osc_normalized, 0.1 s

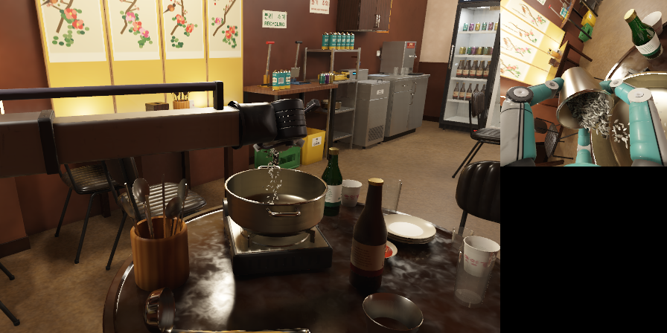R 200 1039 301, -69 65 -32, 30 -14 -94, 54, tips 0 -39 146, 27 18 145, -28 17 145. Camera 821 360 513, -69 66 -31, 69 73 0

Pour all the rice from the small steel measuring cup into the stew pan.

[0.001, -0.002, 0.057, 0.022, 0.072, 0.004, 0.45, 0.000, 0.000, 0.000, 0.000, 0.000, 0.000, 0.000, 0.000, 0.000]
